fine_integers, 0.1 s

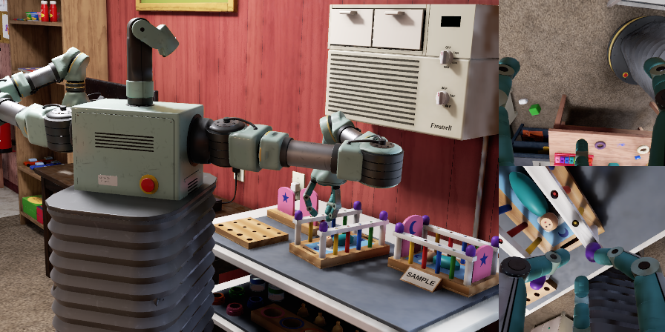R 254 -430 162, 7 9 -99, -95 32 -4, 33, tips 0 -24 146, 21 12 146, -21 12 146. L 368 372 289, 0 0 -100, 0 -100 0, 142, tips 0 82 147, 71 -41 147, -71 -41 147. Base. Camera -1393 -652 669, 94 25 -23, 26 -97 2
25409,-43039,16201,-17711,24594,468,3282,0,-2427,14645,2133,1220,14632,-2129,1190,14604,36846,37246,28852,31415,7,-4,14210,0,8201,14657,7109,-4106,14653,-7110,-4102,14653,0,0,0

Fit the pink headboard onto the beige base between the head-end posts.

30792,-41415,17371,-16908,25548,401,3299,0,-2375,14652,2155,1242,14629,-2158,1218,14602,36880,37225,28839,31405,11,-18,14210,0,8202,14656,7109,-4106,14653,-7110,-4102,14653,-6,1,0
